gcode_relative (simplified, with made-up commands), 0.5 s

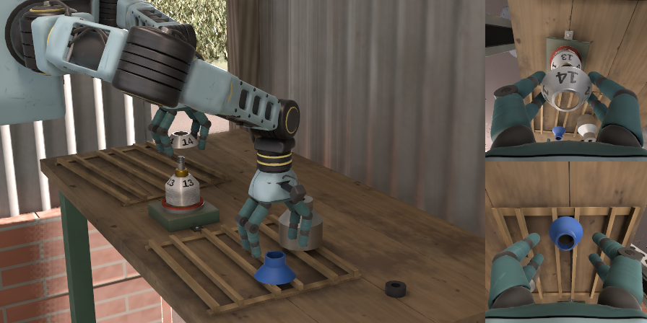R 389 -385 84, 0 0 -100, -100 1 0, 75, tips 19 -46 131, 19 46 131, -19 46 131, -19 -46 131. L 374 -13 169, 0 0 -100, 99 13 0, 60, tips 19 39 131, 19 -37 131, -19 -38 131, -19 39 132. Base. Camera -206 -1428 599, 44 85 -29, 89 -46 -2

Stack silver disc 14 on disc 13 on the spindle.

T1 G91 G1 X0.5 Y-0.3 Z-29.0 A0.0 B0.0 C0.0 S39.0
T1 M100 (thumb) 0.0 17.1 0.2
T1 M100 (index) 0.0 -16.6 0.2
T1 M100 (middle) 0.0 -15.5 0.2
T1 M100 (ring) 0.0 16.6 0.2
T2 G91 G1 X-0.5 Y1.3 Z-53.4 A0.0 B0.0 C0.0 S57.7
